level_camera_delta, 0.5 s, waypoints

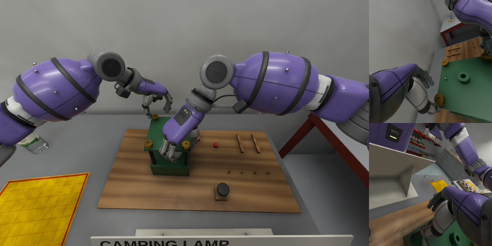R -7 350 220, 0 100 0, -82 0 -57, 48, tips 15 12 125, 24 75 126, 6 75 125, -10 40 66. L -92 350 384, 0 100 0, -82 0 -57, 48, tips 14 -13 125, 24 -75 125, 7 -76 126, -10 -40 66. Base. Head 0 47. Camera 1288, 0 73 68, 100 0 0

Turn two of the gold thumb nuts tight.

R475500501500500501488t500512498i500500500m500500500r500500499 L525500499500500500489t501490499r500500500
